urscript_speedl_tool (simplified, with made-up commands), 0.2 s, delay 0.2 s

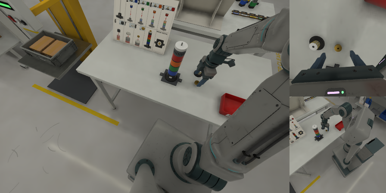R 311 533 393, -7 100 1, -7 1 -100, 80. Base. Head 33 63. Camera 1363, 0 89 46, 100 0 0

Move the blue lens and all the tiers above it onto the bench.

speedl(in_tool([-0.155, -0.067, 0.021, 0.01, -1.47, 0.02]), a=5)
rq_move(69)
set_base([0.000, 0.000, 0.00])
set_head([0.00, 0.00])
